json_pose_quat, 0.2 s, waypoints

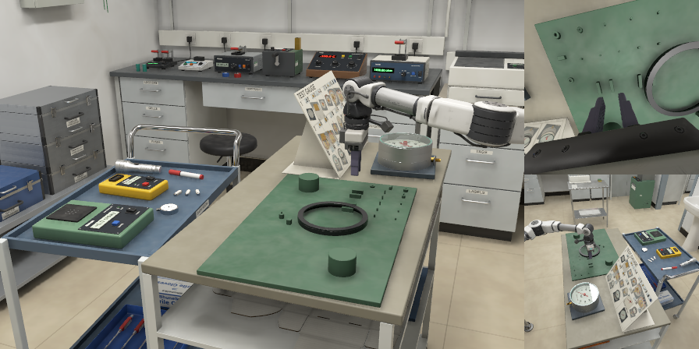R 845 73 98, -1 0 -100, -5 100 0, 25. Base. Camera 549 1543 632, 34 -87 -35, -93 -36 -2
{"arm": {"position": [0.845, 0.073, 0.098], "rotation": [0.004, 0.026, -1.000, 0.002], "gripper": 0.025}, "base": [0.000, 0.000, 0.000]}

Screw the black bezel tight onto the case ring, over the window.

{"arm": {"position": [0.868, 0.121, 0.091], "rotation": [0.004, 0.087, -0.996, 0.002]}}
